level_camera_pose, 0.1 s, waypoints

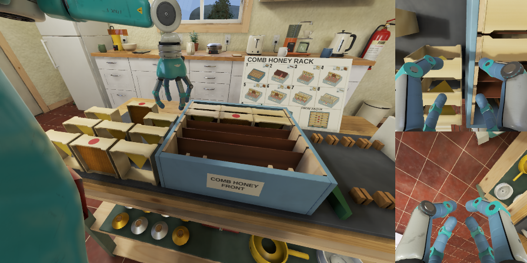R 468 147 -225, 3 100 0, 40 -1 92, 22, tips 0 -18 123, 18 0 123, 0 18 123, -18 0 123. L -72 185 436, 0 100 -1, 84 0 54, 68, tips 0 41 123, 41 0 123, 0 -41 123, -41 0 123. Base. Head 46 34. Camera 360, 0 56 83, 100 0 0
R617537194503600500540499592022t500500500i500500500m500500500r500500500 L482546359500600499584500554068t500500500i500500500m500500500r500500500 B500500500 E500500

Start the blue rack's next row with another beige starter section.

R617537194503600499540500592022t500499500i501500500 L470550360500600499583501555069t500501500i501500500 E496500
